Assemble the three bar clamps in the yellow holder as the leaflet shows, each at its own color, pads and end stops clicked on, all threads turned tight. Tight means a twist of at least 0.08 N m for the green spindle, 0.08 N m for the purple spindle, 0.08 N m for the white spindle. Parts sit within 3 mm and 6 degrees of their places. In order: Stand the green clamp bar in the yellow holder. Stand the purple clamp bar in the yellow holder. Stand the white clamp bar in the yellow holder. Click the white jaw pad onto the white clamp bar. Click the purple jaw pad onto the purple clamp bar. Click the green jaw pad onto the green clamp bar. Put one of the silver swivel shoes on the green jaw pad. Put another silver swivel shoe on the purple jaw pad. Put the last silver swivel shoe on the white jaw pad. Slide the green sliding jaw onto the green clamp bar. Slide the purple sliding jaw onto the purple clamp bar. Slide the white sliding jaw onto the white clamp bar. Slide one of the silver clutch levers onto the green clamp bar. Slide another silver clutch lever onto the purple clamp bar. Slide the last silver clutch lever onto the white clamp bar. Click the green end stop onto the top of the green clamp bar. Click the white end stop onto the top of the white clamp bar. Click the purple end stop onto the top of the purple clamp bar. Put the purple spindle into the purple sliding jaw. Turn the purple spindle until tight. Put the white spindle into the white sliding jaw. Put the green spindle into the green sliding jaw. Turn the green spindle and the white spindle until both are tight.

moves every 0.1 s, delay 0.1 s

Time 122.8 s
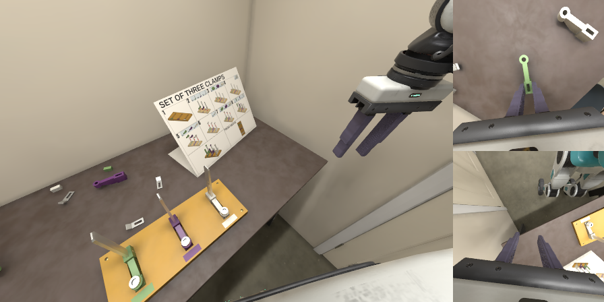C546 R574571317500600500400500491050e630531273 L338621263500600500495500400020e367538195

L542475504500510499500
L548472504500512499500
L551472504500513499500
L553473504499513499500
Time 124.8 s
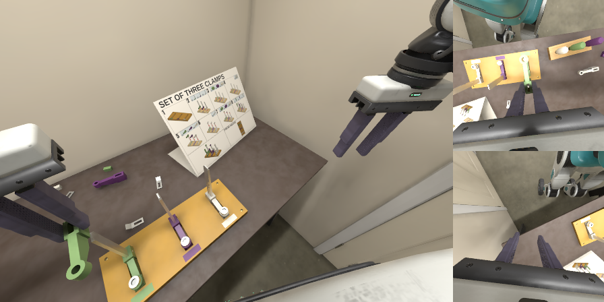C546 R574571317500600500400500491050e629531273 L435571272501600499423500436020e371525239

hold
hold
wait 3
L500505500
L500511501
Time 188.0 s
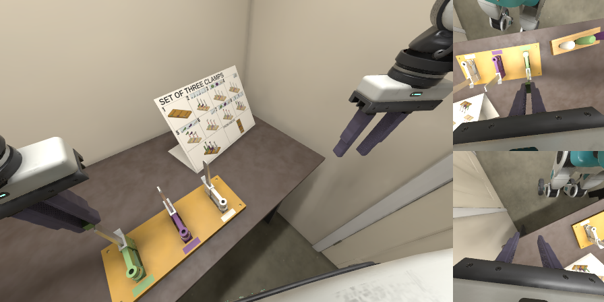C546 R574571317500600500400500491050e629531273 L435578276492599509423500436012e372521240

L500507500
L500506500
L500505500
L500505500
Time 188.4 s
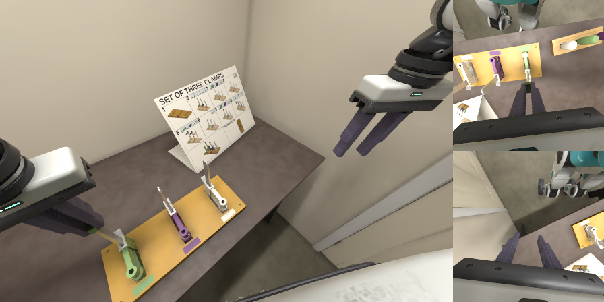C546 R574571317499600500400499491050e629531273 L435581276492599509423500436012e372522240

L500505500
L500505500
L500505500
L500507500
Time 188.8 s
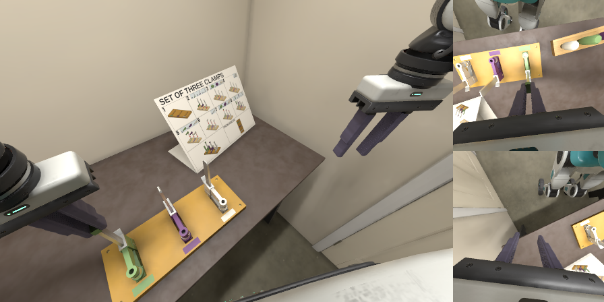C546 R574571317499600500400499491050e629531273 L435583276492599509423500436012e372523240

L499509500
hold
L499509500
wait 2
L499506500
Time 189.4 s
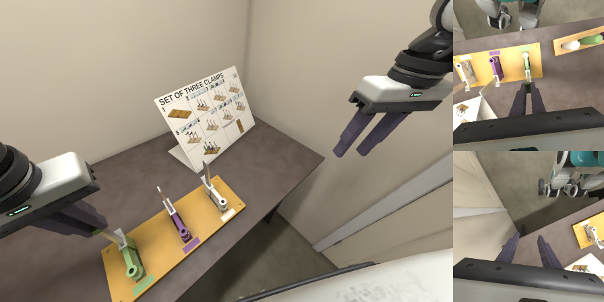C546 R574571317499600500400499491050e629531274 L435583276492599510423500436012e372524240

L499503500
L499501500
L499498500
L500496500
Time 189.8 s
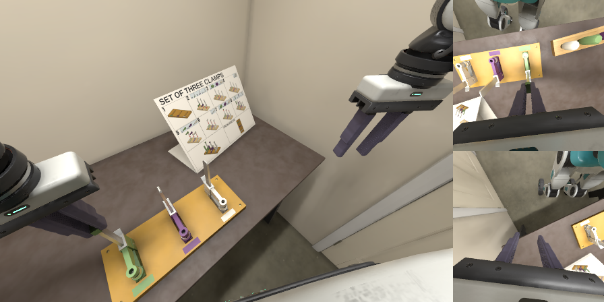C546 R574571317500600500400500491050e629531273 L435583276492599509423500436012e372524240

L500494500
hold
hold
hold
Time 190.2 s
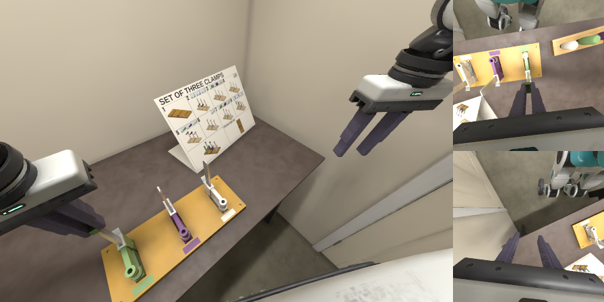C546 R574571317500600500400500491050e629531273 L435582276492599509423500436012e372523240

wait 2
L500499500
L500501500
L500503500
L500502500
hold
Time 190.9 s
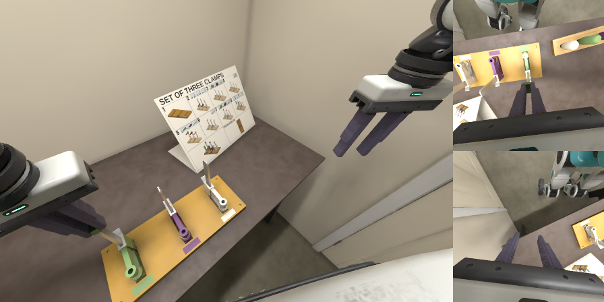C546 R574571317500600500400500491050e629531273 L435583276492599509423500436012e372524240

L501500500
hold
L500500499
L500500499500500500516
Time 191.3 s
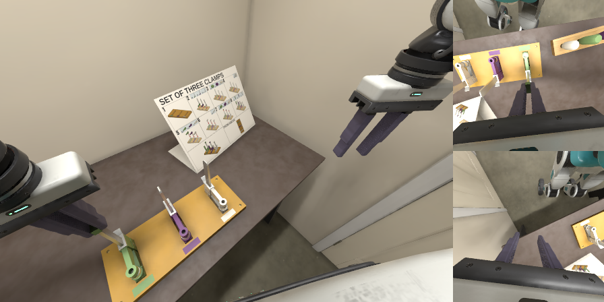C546 R574571317500600500400500491050e629531273 L435583276492599509423500436012e372524240

hold
hold
hold
hold
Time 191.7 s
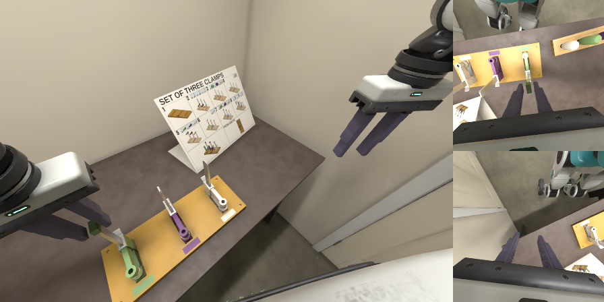C546 R574571317499600500400499491050e629531273 L435583276492599509423500436028e372524240

hold
L499490501e500493498
L496481503e499490495
L486482508
L474488515500500501527
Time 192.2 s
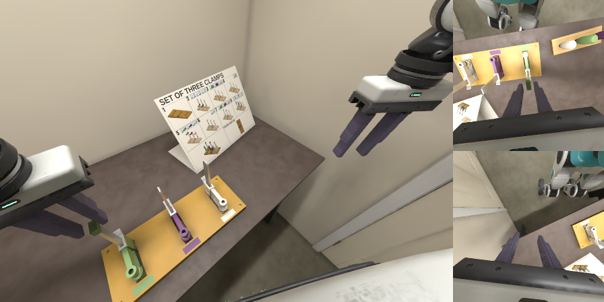C546 R574571317499600500400499491050e629531273 L435580276492599509423500436028e372522239

L463498521501501501500
L455509526
L451517527501501501500
L451520528502501502500
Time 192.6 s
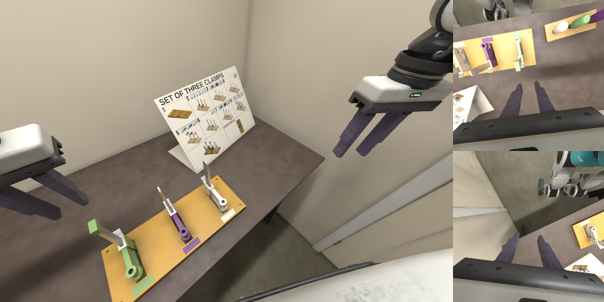C546 R574571317499600500400499491050e629531273 L422577283492599510423500437034e368526231

L451521528
L451522528502500502500
L452523528e498504493
L452523528502501502500e499505498
